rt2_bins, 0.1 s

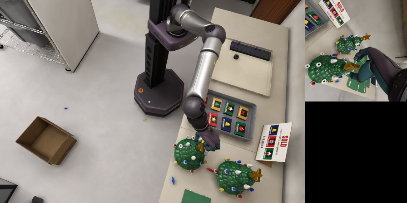R 689 -365 1148, 18 -27 -95, 85 53 1, 46, tips 15 16 124, 23 78 125, 7 77 125, -10 41 60, -22 40 53. Base. Camera 666 -672 1953, -31 28 -91, 58 81 5

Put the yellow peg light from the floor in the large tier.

0 125 126 144 128 128 128 114 128 128 128 128 128 128 128 128 128 128 129 130 129 127 131 128 128 128
